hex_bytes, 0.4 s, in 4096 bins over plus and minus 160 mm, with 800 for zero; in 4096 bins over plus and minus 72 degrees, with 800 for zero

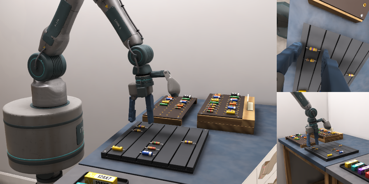R 39 358 1053, 12 99 -5, 92 -13 -36, 60. Camera 394, 0 23 97, 100 1 0

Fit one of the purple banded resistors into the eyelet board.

7ED7F3891800800800545
